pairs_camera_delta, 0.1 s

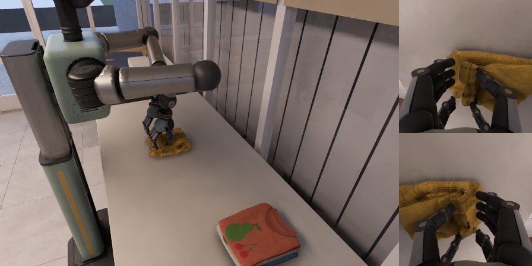R -183 49 1188, -20 81 55, -90 7 -44, 39, tips 0 -29 145, 23 28 146, 0 28 147, -23 28 146. L -229 -6 1273, -14 90 41, 90 -6 44, 40, tips 0 30 145, 23 -28 147, 0 -28 146, -23 -28 146. Base. Camera 754, 1 -83 -55

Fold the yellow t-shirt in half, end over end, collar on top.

R: position x=-4 y=+2 z=+0 grip=+1 thumb thumb_x=+0 thumb_y=-1 thumb_z=+0 index index_x=+0 index_y=+0 index_z=+0 middle middle_x=+0 middle_y=+1 middle_z=+0 ring ring_x=+0 ring_y=+0 ring_z=+0 | L: position x=-3 y=+2 z=-1 grip=+1 thumb thumb_x=+0 thumb_y=+0 thumb_z=+0 index index_x=+0 index_y=+0 index_z=+0 middle middle_x=+0 middle_y=+0 middle_z=+0 ring ring_x=+0 ring_y=+0 ring_z=+0 | base forward=+0 left=+0 turn_left=+0.0
